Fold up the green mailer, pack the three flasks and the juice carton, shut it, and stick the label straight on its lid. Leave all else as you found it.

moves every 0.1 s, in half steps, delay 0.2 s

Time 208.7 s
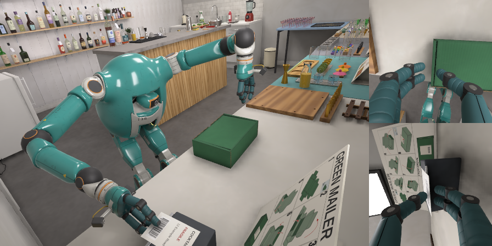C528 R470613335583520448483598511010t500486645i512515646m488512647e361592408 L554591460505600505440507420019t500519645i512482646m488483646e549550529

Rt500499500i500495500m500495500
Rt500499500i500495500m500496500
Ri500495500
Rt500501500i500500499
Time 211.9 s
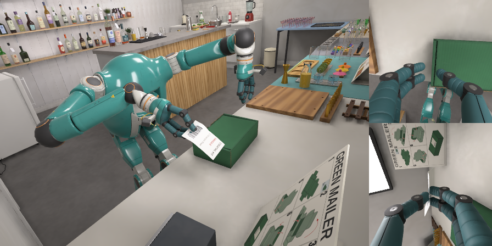C528 R497582394577540451469591526000t500491644i512505645m488503646e384582403 L554591460505600505440507420019t500519645i512482646m488483646e549550529

R561512613494504499500
R561522613493504497500
R560532611495502497500
R550544598498502500500
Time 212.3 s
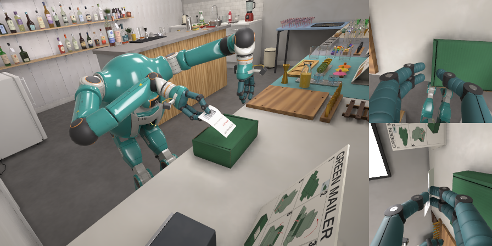C528 R511583419576537447471593523000t500491644i512505645m488503646e410585407 L554591460505600505440507420019t500519645i512482646m488483646e549550529

R537554575
R519556548503502506500
R501552524505500509500
R492544511507498509500
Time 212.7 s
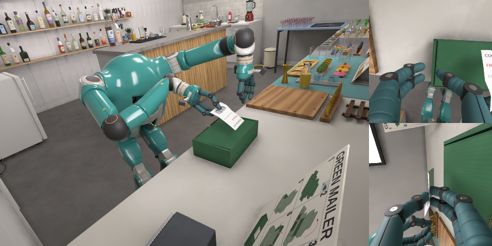C528 R522592440575536444472593522000t500491644i512505645m488503646e431590418 L554591460505600505440507420019t500519645i512482646m488483646e549550529

R485538510507500509500
R487526508505500507500
R494510503503500504500
hold
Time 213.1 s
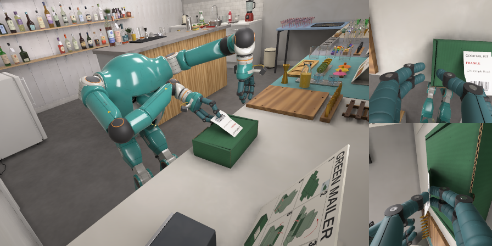C528 R521602444572543446466590526000t500491644i512505645m488503646e432595420 L554591460505600505440507420019t500519645i512482646m488483646e549550529

Rt500508497i500494498
hold
R502502500505500503500 L486506484t500498500i500501500m500501500
R502504500510500513500 L463518453t500492497i500506498m500506498
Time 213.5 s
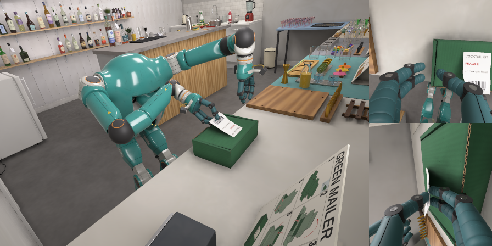C528 R520604444572545447464589527000t500491645i512504645m488503646e432595420 L554591460505600505440507420019t500519645i512482646m488483646e549550529

R502508498513500518500 L445526429t500498500i500502500m500501500
R504508497515500518500 L441528424t500492497i500507498m500506498
R504508497515500520500 L441528426t500501501i500500501m500500501
R502506498513498520500 L441528426t500497499i500503499m500503499
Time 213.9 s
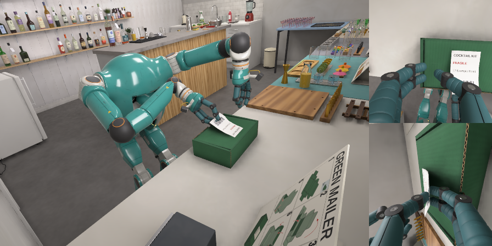C528 R520605444568554450457584533000t500491645i512504645m488504646e433594421 L547594451505600505440507420012t500514644i512485646m488486645e545551521

R502504498510500515500 L449532439t500504502i500497501m500497501
R500502500505500507500 L462542463t500503502i500498501m500499501
R500500500 L478546485i500498501
L490538497
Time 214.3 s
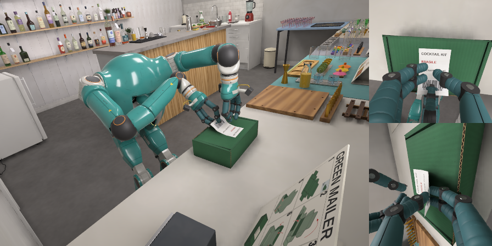C528 R521607444559567456446574540000t500491645i512504645m488504646e435592422 L535601436505600506440508420009t500513644i512487645m488487645e535554506

L496528501
L500522502
L502518502
Ri500493496
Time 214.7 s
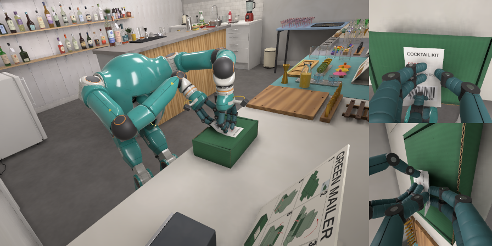C528 R521607444559568456446573541000t500491645i512504645m488504646e435592422 L532609434505600505440507420013t500516646i512485646m488486646e535558504

hold
hold
Rt500504498i500496498m500496498
R500494502t500501500i500500501m500499500
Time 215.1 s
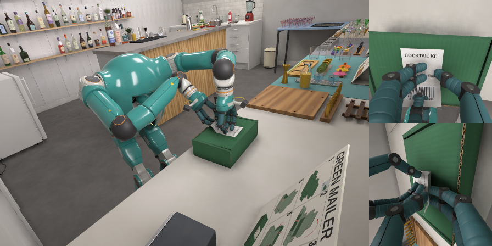C528 R521607444559568456445573541000t500491645i512505645m488504646e435592422 L531610433505600504440506420012t500515645i512485646m488486646e535559504

Rt500498500i500502500m500502500 Lt500502501
R500494502t500497500i500503500m500502500
R500494502t500496500i500503499m500503499 Lm500499501
R500494502t500494500i500507499m500508499 L504512501
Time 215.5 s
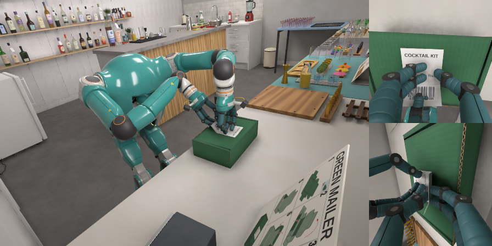C528 R521607444559568456446573541000t500490645i512507647m488506647e435592422 L531610433505600504440506420012t500515645i512485646m488486646e535559504

Ri500507499m500509499 Lt500503501
Ri500506499m500508500
R494496503m500505500
R491498505 Lt500504502
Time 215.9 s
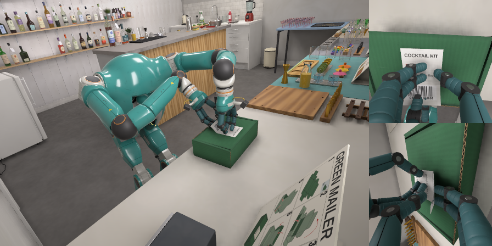C528 R521606444559568456446573541013t500484645i512515647m488514646e435592422 L531610433505600504440506420012t500514645i512485646m488485647e535559504

R489498508i500499498
R487498508i500498498m500498500 Lm500500499
R485498510i500497498m500497500
R486498512i500497498 Lt500505503
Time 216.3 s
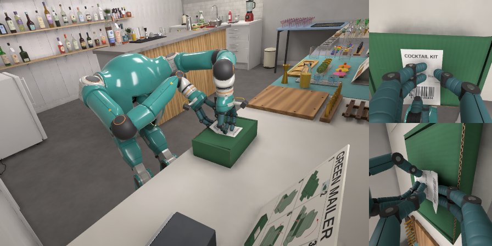C528 R520606445559568456446574541019t500483645i512520648m488520646e435592421 L531610433505600504440506420012t500514644i512485646m488485647e536559504

R487500510i500498500m500498500
R489502508 Lt500506503
R493502505i500499501
hold
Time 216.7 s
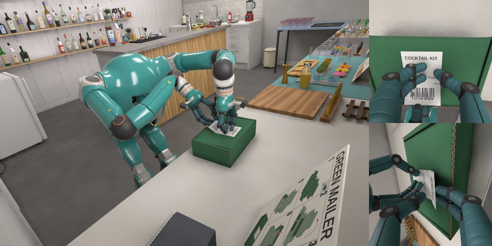C528 R517605447559568456446574541016t500483645i512517646m488517646e435592421 L531610434505600504440506420011t500514645i512485646m488485646e536559504

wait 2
Lt500507502
hold
R504502497 Lt500507503
Lt500507503
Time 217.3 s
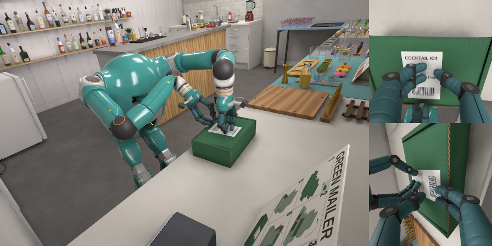C528 R516606448559568456446573541016t500483645i512516647m488516646e435593421 L531610434505600504440506420012t500515645i512485646m488485646e536559504

R502502498
Lt500508503
hold
R497498496t500495500i500505500m500504500
R475488497t500487500i500513500m500513500e488488486
R453478495502498500500t500479500i500521500m500520500e474464471 L502510500
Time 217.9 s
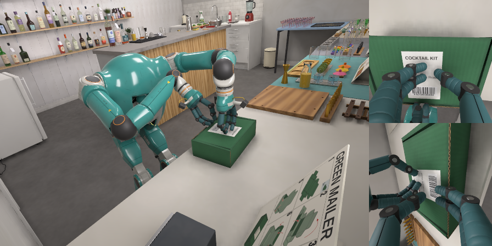C528 R516606448559568456446573541016t500483645i512516647m488516646e435593421 L531610434505600504440506420012t500515645i512485646m488485646e536559505

R442470476502496502500m500517500e448436451 L502498500
R437468455503496504500i500511500m500511500e428422446 L497486505502498500500
R439464442505498507500t500496500e418438451 L460490530502496500500
R446462433507498509500 L427500557500494500500t500498499
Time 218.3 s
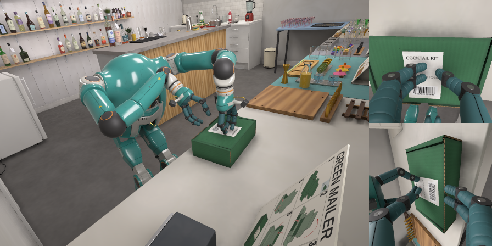C528 R505600444560568458445573540054t500463645i512535647m488535647e428585415 L532609434505600505440507420017t500520647i512485646m488485646e536559504

R457460425508498513500 L446516548t500494497
R462458417508500515500 L481524519
R463458412510500517500 L498518500
R466460416510500515500 Lt500498500
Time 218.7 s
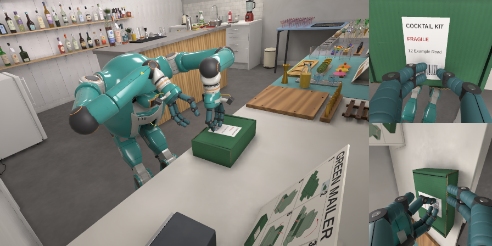C528 R494592429554575462439566543059t500461645i512538647m488538647e411574406 L521610442505600504443507418015t500518646i512485646m488485646e540558510

R478474447507500509500 L503498504
R493490481 L507486505
L528486510
L547496517
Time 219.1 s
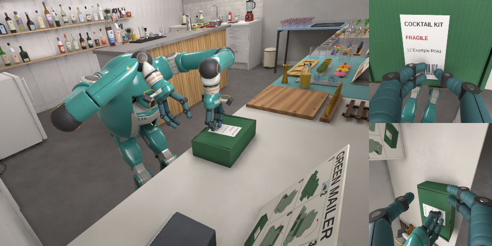C528 R487585415548582468433558547059t500461645i512538647m488538647e399569403 L521609442505600505443507418013t500515645i512485646m488485646e540558510

L538512515
L515522506
L502518500
L502510500
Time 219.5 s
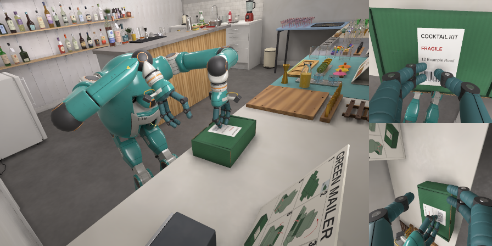C528 R488585415548582468433558547059t500461645i512538647m488538647e399569403 L528610445505600505443507418012t500515645i512485646m488485646e543559514

L502498502t500503501
L506486499
L538484472t500502501
L573492445
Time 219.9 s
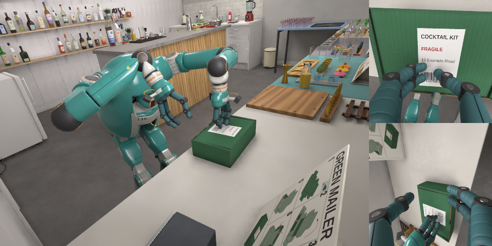C528 R488585415548582468433558547059t500461645i512538647m488538647e399569403 L528610445505600505443507418012t500515645i512485646m488485646e543559514

L559510457t500499500
L524522482
L504518497
L502510502
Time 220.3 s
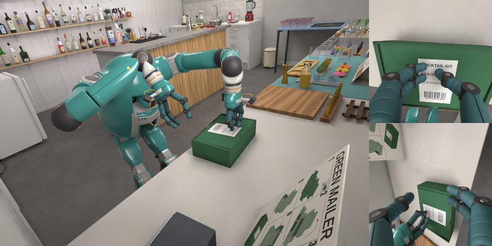C528 R488585415548582468433558547059t500461645i512538647m488538647e400569403 L539610437504600505442507418012t500515645i512485646m488485646e539559508

L502498502t500501500
L498486498t500502501
L460486471
L423496444t500500501
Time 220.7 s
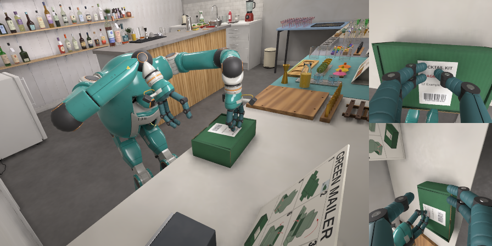C528 R488585415548582468433558547059t500461645i512538647m488538647e399569403 L539609437505600505443507418012t500515645i512485646m488485646e539559508

L439512454
L477524483
L500518500t500500499
Lt500501500
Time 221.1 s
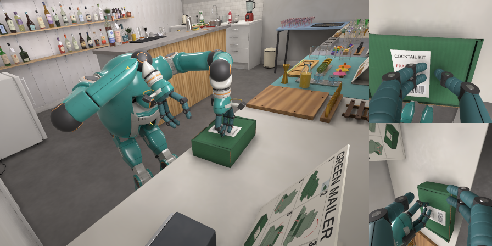C528 R487585415548582468433558547059t500461645i512538647m488538647e399569403 L528610428505600505443507418013t500515646i512485646m488485646e531559499

L503498504
L503480504
L502456502
L500442502
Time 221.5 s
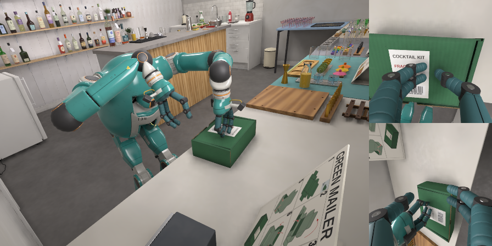C528 R488585415548582468433558547059t500461645i512538647m488538647e399569403 L528609429505600505443507418013t500516645i512485646m488485646e531559499

L498460500
L500486500
hold
hold
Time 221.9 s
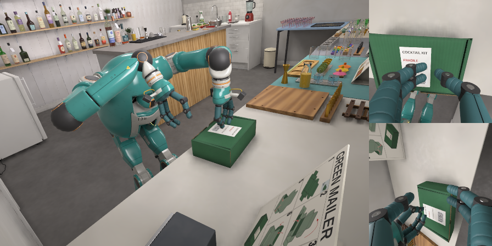C528 R487585415548582468433558547059t500461645i512538647m488538647e399569403 L528600429505600505443507418013t500516646i512485646m488485646e529555499

hold
hold
hold
R498500500
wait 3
L519482536t500508500i500492500m500492500
L539464571t500516500i500484500m500484500
